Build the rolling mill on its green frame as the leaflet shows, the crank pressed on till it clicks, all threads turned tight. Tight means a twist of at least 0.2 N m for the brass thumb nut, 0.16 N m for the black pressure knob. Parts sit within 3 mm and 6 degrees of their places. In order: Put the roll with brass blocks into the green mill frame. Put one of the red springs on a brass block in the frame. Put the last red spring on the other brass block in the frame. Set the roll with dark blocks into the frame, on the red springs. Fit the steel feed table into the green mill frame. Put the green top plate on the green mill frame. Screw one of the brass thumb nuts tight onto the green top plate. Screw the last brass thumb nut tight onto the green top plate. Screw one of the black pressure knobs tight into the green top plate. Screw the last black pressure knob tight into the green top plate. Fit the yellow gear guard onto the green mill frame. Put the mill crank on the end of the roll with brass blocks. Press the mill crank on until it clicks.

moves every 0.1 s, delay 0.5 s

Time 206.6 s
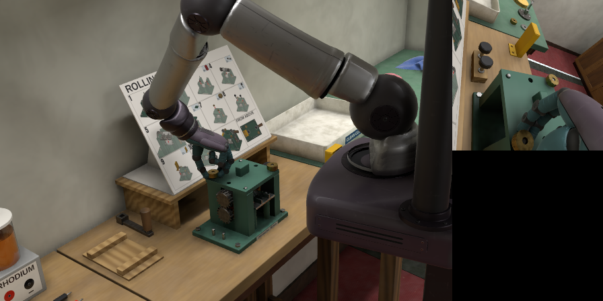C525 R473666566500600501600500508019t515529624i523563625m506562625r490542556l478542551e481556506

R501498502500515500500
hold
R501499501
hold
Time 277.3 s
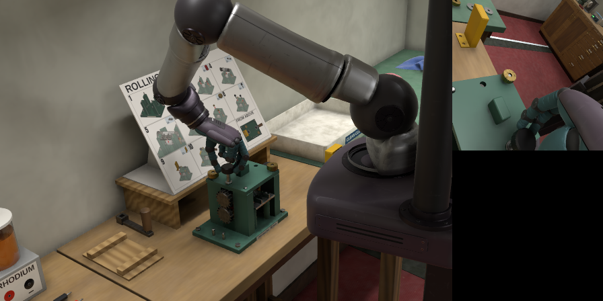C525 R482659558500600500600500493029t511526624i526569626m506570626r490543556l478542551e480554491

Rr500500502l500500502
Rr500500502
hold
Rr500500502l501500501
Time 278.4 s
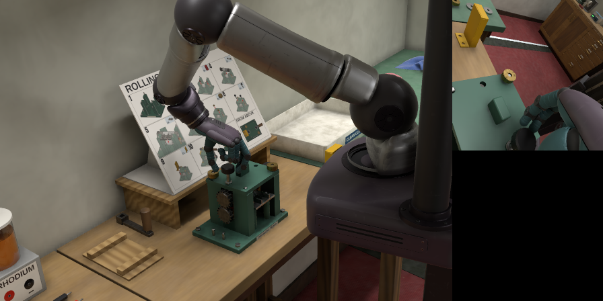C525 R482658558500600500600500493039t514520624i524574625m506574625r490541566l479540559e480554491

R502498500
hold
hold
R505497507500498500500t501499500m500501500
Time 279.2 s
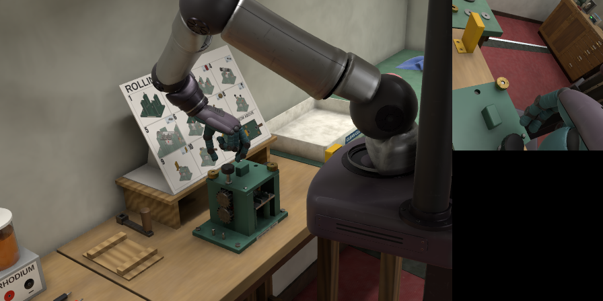C525 R482651558500600500600500493039t514520624i524574625m506574625r490541566l479539560e482550490

R523508531530474515500
R523510530537473514500
R522511529541472512500
R521511530540471504500
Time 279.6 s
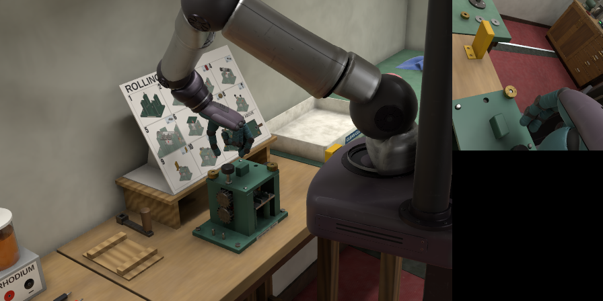C525 R486650565496600505600504504041t515519624i524574625m506575625r490541566l479539560e484547490

R520512532536471495500
R520513535530470486500
R522514541519467476500e471600508
R523516545507465467500e481570537
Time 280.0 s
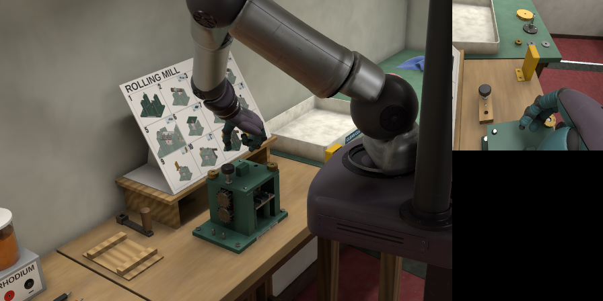C525 R492654578473589538592511539041t515519624i524574625m506575625r490541566l479539560e484549479

R522518546491465463500e492515570
R518520543479467463500e506469589
R516519538473470469500
R515519533472473475500
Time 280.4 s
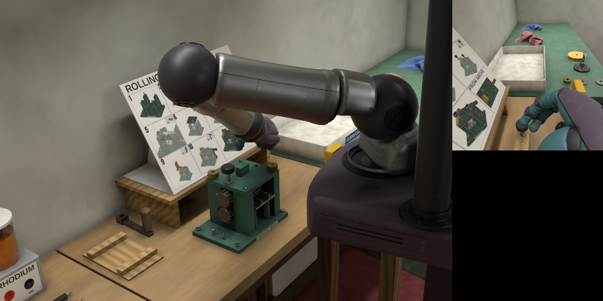C525 R498658590465575556571482569041t515519624i524574625m506575625r490541566l479539560e471582471

R513519529475475481500
R512522527481476486500e542468573
R510523521487480491500e528494552
R507524513493487495500
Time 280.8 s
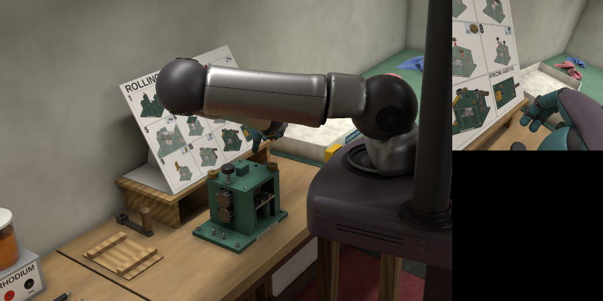C525 R505666605484594530527475593041t515519624i524574625m506575625r490541566l479539560e471579499

R503518505497493498500
R501510501
hold
hold
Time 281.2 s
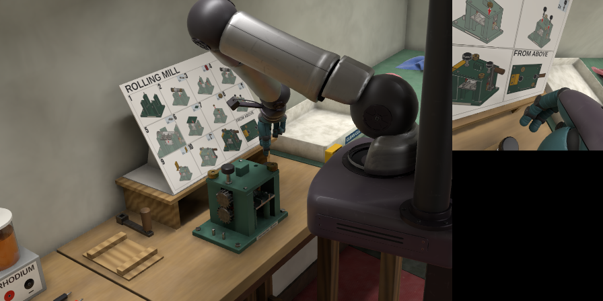C525 R509674613499600503496497600041t515519624i524574625m506575625r490541566l479539560e484565526

hold
R501500499
R501501499
R501507499
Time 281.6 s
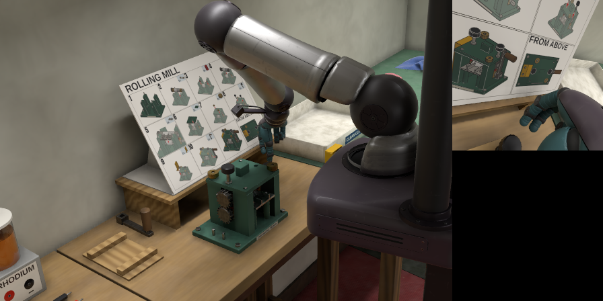C525 R510678615500600500490500600041t515519624i524574625m506575625r490541566l479539560e485569530

R500513499
R500517499
R500517499
R500515499
R501513499
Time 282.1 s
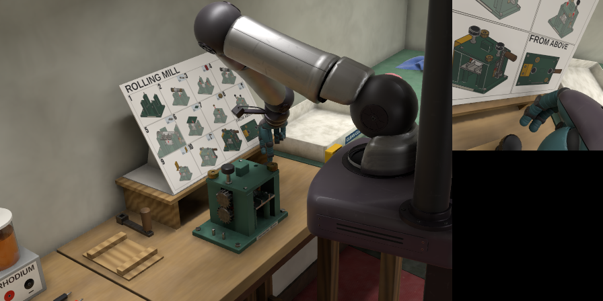C525 R510679615500600500490500600041t515519624i524574625m506575625r490541566l479539560e484569530

R501508500
hold
hold
hold
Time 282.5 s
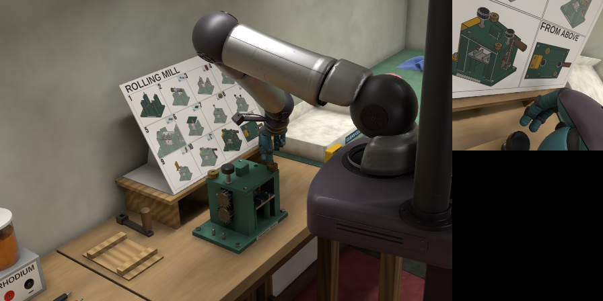C525 R510685615500600500490500600041t515519624i524574625m506575625r490541566l479539560e483575531

hold
hold
R500499499
hold
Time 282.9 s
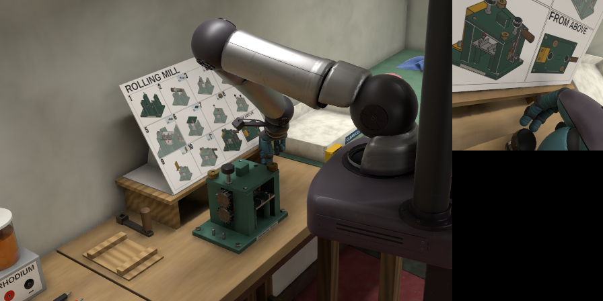C525 R510687615500600500490500600041t515519624i524574625m506575625r490541566l479539560e482577531

R499499498
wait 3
R502499500
R502499501t500505500i500496500m500495500
hold
Ri500496500m500495500
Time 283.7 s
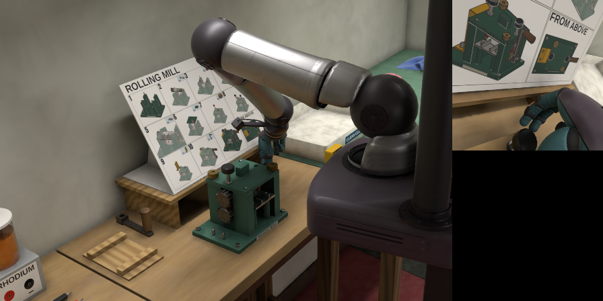C525 R509687614500600500490500600041t515519624i524574625m506575625r490541566l479539560e482577531

Rt500503500i500496500m500495500
Rt500503500i500496500m500495500
Rt500503500i500496500m500495500
Rt500499500i500496500m500499500
Ri500496500
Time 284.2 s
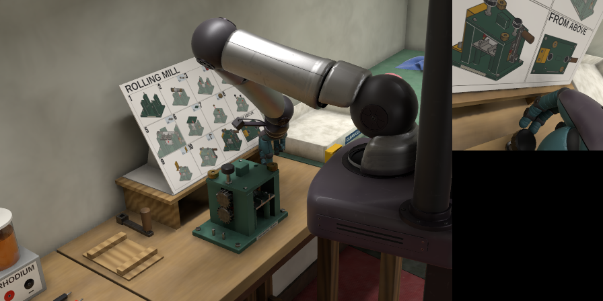C525 R509687615500600500490500600032t515523624i524570625m506570625r490541566l479539560e482577531

Rt500501500i500501500m500499499
Rt500510498i499498499m500495498r500500499l500500499
Rt501517496i499496498m500492497r500500497l500500497
Ri499493498l501500497
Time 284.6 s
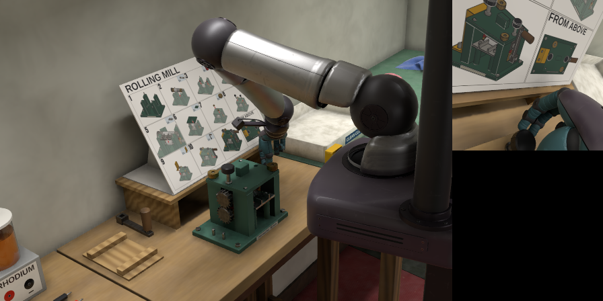C525 R509687615500600500490500600027t515524624i524566625m506567626r490541566l479539560e482577531

Rm500492497r500500497
Rm500491497r500500497l501501497
Rt501515496
Ri499493498r500500497l500500498
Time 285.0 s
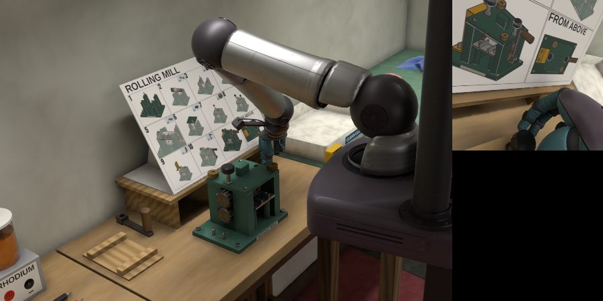C525 R509687615500600500490500600025t515526624i524565625m506566625r490540565l479539559e482577531

Rt501516496r500500497l500500498
Rl500500498
Rt501517495r499501497l500501498
R501495499i499492498m499490496
R501490499t501518495l500501499e501493498
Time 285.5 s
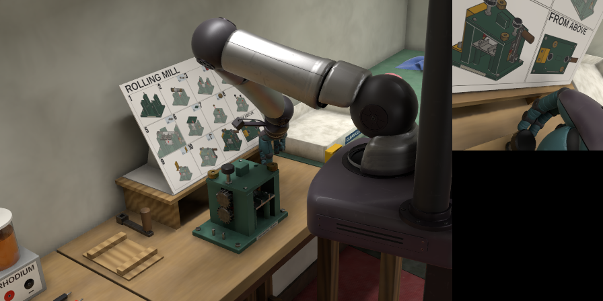C525 R509687615500600500490500600024t516526624i524565625m506566625r491540561l479540555e482577531

R501486500r500501499l500501499e502490498
R501485500
R501486499t501519495i498491498r500501499l500501499
R501487499r500501499
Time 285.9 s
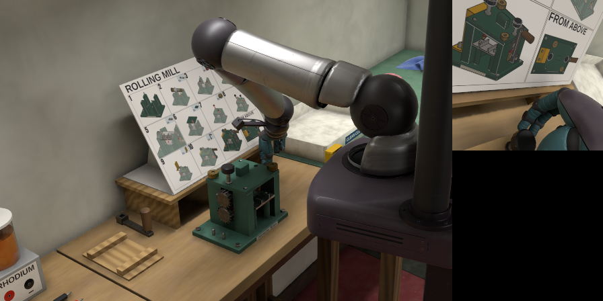C525 R509687615500600500490500600024t516527624i524565625m506566625r490541558l479540552e483577531

R501492499t501519494m500489496
Ri499491497r500501499
hold
hold
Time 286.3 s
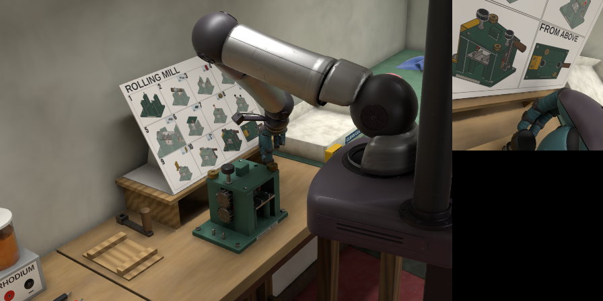C525 R509682615500600500490500600024t516527624i524565625m506566625r490542557l478541551e483573530

R500492497500496501500
R499485494500491501500
R498479489500480501500
R496476485500470500500e504489498
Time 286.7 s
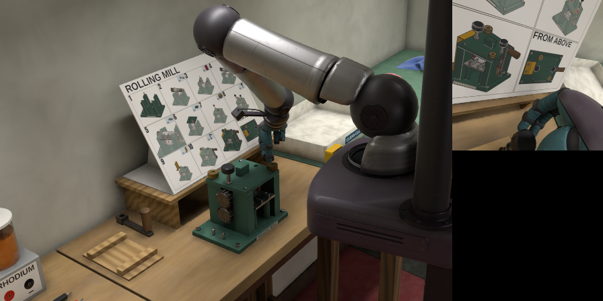C525 R509680615500600500490500600023t515527624i524565625m506566625r490543556l478542551e484570530

R496473481500458500500e507489503
R495471479500450501500e512488510
R495470477500444501500e517488516
R495472477499441501500e518491519
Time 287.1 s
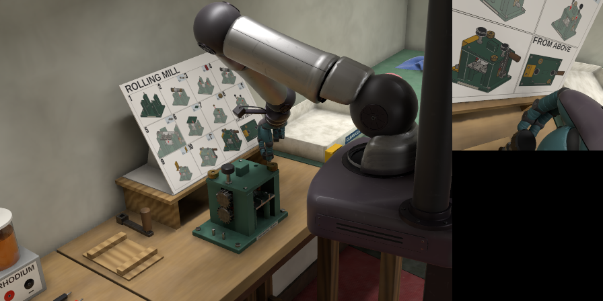C525 R509677613500600500480500598023t515527624i524565625m506566625r490543556l478542551e484568529

R494473477499440501500
R495475477499439501500
R495475476499439501500
R495476476499440500500
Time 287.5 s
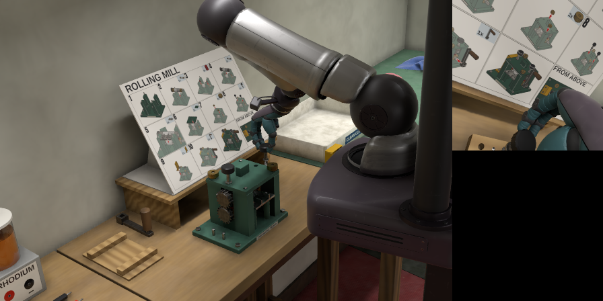C525 R507667606500600500431500573023t515527624i524565625m506566625r490543556l478542551e488564531

R494476475499440500500
R493477473499440500500e497503498
R493478471498441500500e493501492
R492481469498443499500e496492488
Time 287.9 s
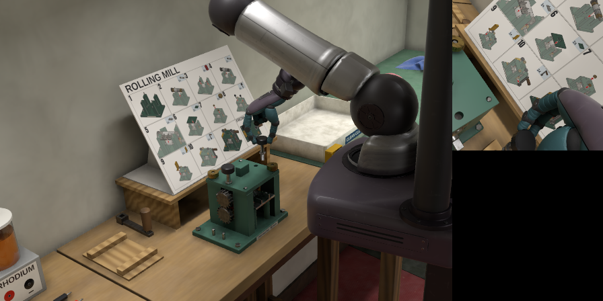C525 R505658598500600500400500509023t515527624i524565625m506566625r490543556l478542551e493561537

R492489471499450499500e496489486
R493499474499459500500
R495508482499471500500
R497513489499482500500
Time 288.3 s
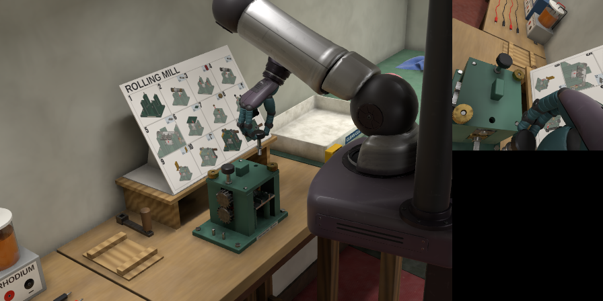C525 R502651589501600499419500441023t515527624i524565625m506566625r490543556l478542551e493561536

R499511496500491500500
hold
hold
hold
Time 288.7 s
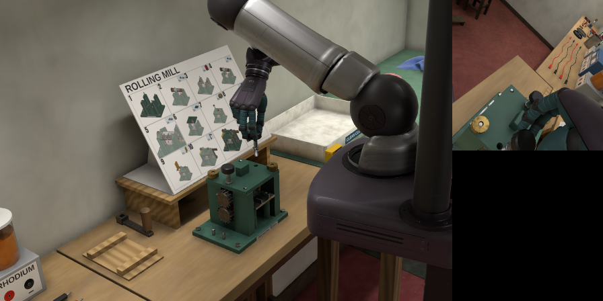C525 R500649580502600499459500409023t515527624i524565625m506566625r490543556l478542551e491559531

R502500499
R503501499501500500500
R503503498
R502504499
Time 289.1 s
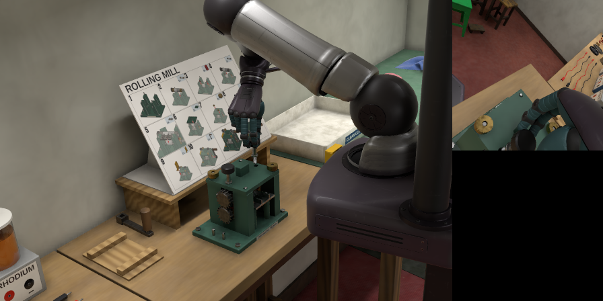C525 R499652579502600499467500406023t515527624i524565625m506566625r490543556l478542551e490560531

R501505499
R501506500
R501504499500500501500
hold
hold
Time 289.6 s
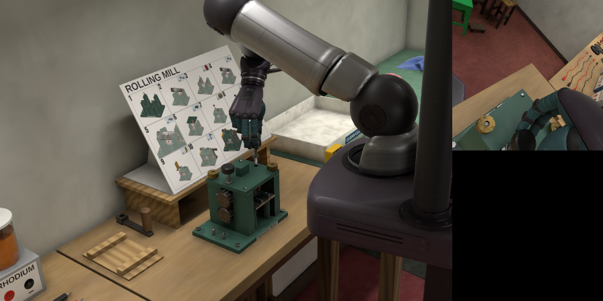C525 R500653579502600500467500406023t515527624i524565625m506566625r490543556l478542551e490561531

hold
hold
hold
hold
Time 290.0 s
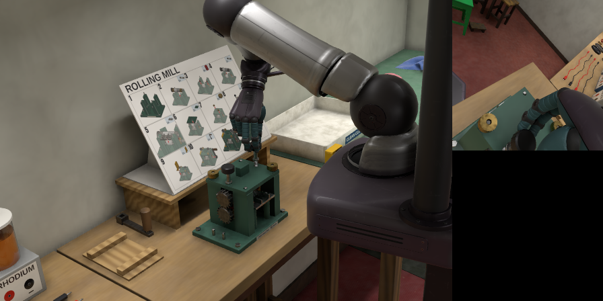C525 R500655579501600500467500406023t515527624i524565625m506566625r490543556l478542551e489561532

R501503500
R501506500
R501508500
R501507499
R501504499
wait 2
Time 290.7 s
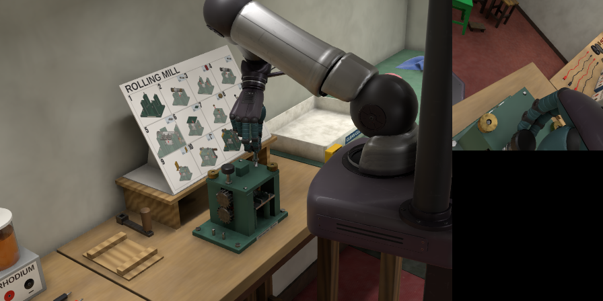C525 R500656579501600500467500406023t515527624i524565625m506566625r490543556l478542551e489562532

R501501499500514500500t501519495m500491497
R501501499500530500500
R501500499500548500500t501517495i499493498
R500500499500560500500
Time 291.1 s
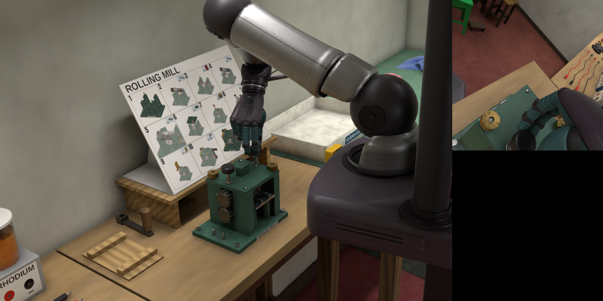C525 R500657579501600500467500406023t515526624i524564625m506565625r490543556l478542551e489563532

R500500499500568500500t502517496m500491497
R500500499500571500500e500478478
R500500499501571500500t502516496m500492497
R500500500501571500500
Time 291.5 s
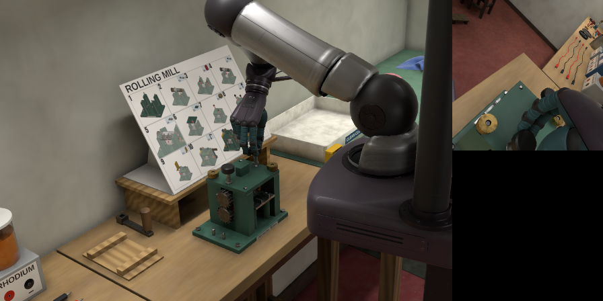C525 R500657579501600500442500419024t514526624i524564625m506566625r490543556l478542551e491561533

R501500499501571500500e490480454
R501500499500571500500
R501500499500571500500
R501500499501571500500
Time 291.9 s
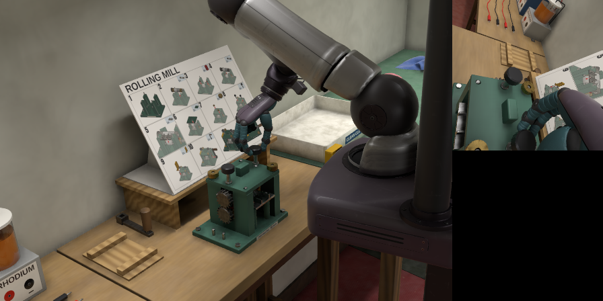C525 R500657579501600499401501488024t515526624i524564625m506566625r490543556l478542551e492553526

R501500499501568500500e499485447
R501500499501565500500
R501501499501562499500t504516496
R501500500501561499500
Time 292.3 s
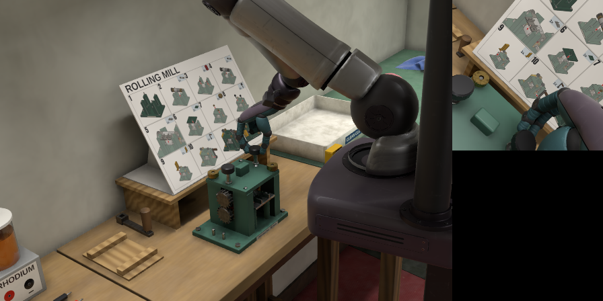C525 R500657579500600499425501566024t514526624i524564625m506566625r490543556l478542551e489546510

R501499500501561499500
R501500500500564500500
R500500499499568500500
R500500499499570500500
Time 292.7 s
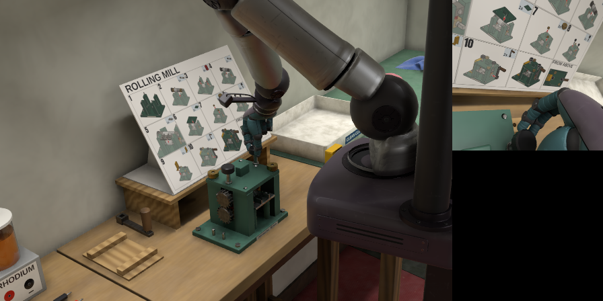C525 R500658579499600499495501600024t514526624i524564625m507566625r490543556l478542551e492539497

R500500499499571500500e486525532
R500500499499571500500
R500500499499571500500
R500500499499570501500
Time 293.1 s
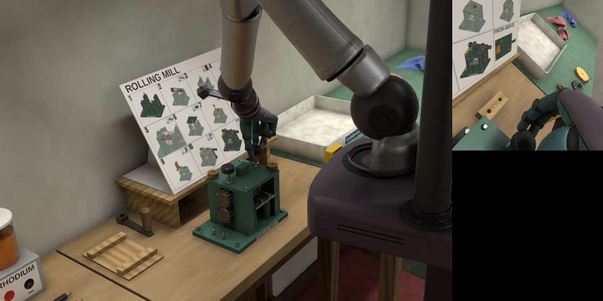C525 R500657580499600501565500576024t516526624i524564625m506565625r490543556l478542551e498535506

R500500500499570501500e504526543
R500500500499570501500
R500500500499566500500
R500500500499558500500
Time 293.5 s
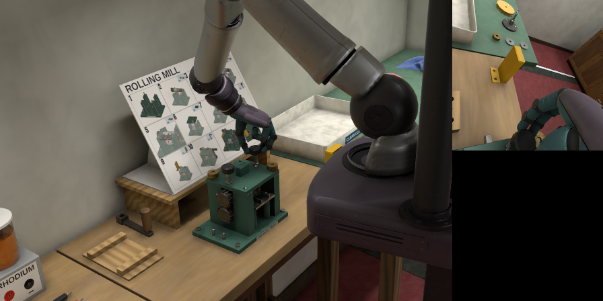C525 R500658579500600501600500500024t516526624i524565625m506566625r490543556l478542551e493544517

R500500500500544500500
R501500500500526501500
hold
hold
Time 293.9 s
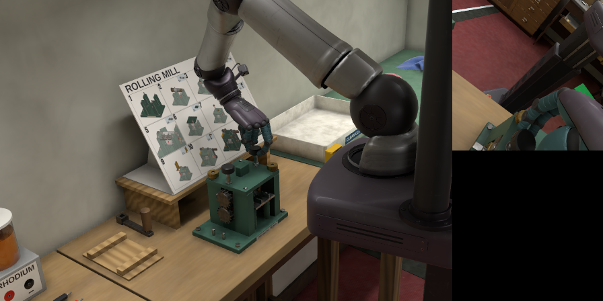C525 R500658579500600501567500425024t516526624i524565625m506566625r490543556l478542551e495552531

hold
Rt501513497i498493499m499493498
Rt500506499i499497499m500497499
Rt500499500i500501500m500501500
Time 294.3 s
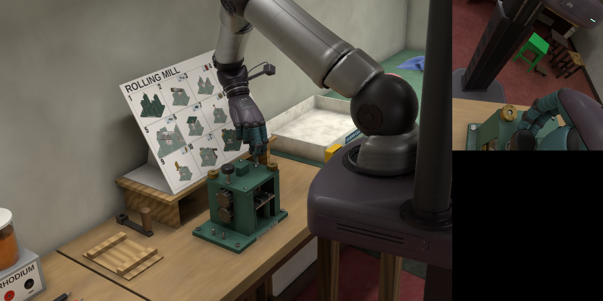C525 R500658579500600500532500405024t516526624i524565625m507566625r490543556l478542551e498553536

Rt500497500i501503500m501503500
Rt500495500i500504500m500504500
Rt500494500i500507500m500507500r500499504l500499503
Rt499496500r500499503
Rm500503500r500498507l501498506
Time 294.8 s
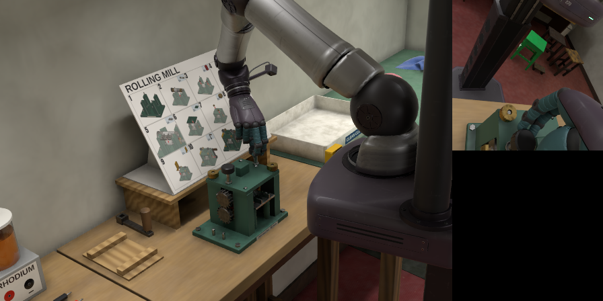C525 R500658579500600500532500405025t516526624i524566625m506566625r490543556l478542551e498553536

R501499499500499500500i499501500r500499504l500499503
R500499499500489500500
R500499499500475500500r500500502l500500502
R500499499500457500500
